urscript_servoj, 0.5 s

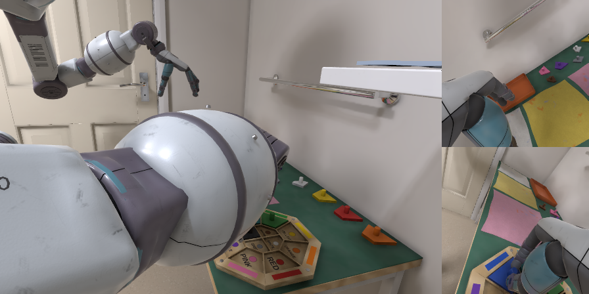R joints 29 51 -50 108 71 -47 -37, 492 -155 776, 1 5 -100, 33 94 5, 1, tips 22 44 153, 24 76 155, 9 56 79. L joints -9 45 23 137 44 -83 19, 435 416 1015, 0 0 -100, -100 0 0, 119, tips 21 14 152, 30 -130 154, 6 -130 154. Torso joints 558. Base. Camera 302 -633 1128, 28 91 -31, 96 -29 3
servoj([0.5092, 0.8963, -0.8646, 1.8880, 1.2385, -0.8276, -0.6371]) # right
rq_move(253) # right
set_thumb([0.022, 0.044, 0.153]) # right
set_index([0.024, 0.076, 0.155]) # right
set_middle([0.009, 0.056, 0.079]) # right
servoj([-0.1655, 0.7792, 0.4018, 2.3983, 0.7636, -1.4525, 0.3377]) # left
rq_move(0) # left
set_thumb([0.021, 0.014, 0.152]) # left
set_index([0.030, -0.130, 0.154]) # left
set_middle([0.006, -0.130, 0.154]) # left
set_torso([0.558])
set_base([0.000, 0.000, 0.0000])

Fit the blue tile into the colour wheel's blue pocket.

rq_move(213) # right
set_thumb([0.022, 0.029, 0.153]) # right
set_index([0.023, 0.083, 0.155]) # right
set_middle([0.009, 0.055, 0.087]) # right
set_base([0.000, 0.000, 0.0001])
